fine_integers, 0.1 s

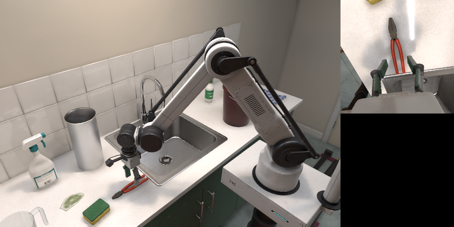R 469 -446 49, 0 0 -100, 2 -100 0, 58. Camera 874 282 922, -55 -64 -54, -75 66 0
46884,-44649,4947,31394,303,45,5799

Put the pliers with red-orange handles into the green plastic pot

46955,-44654,2006,31401,305,32,5801
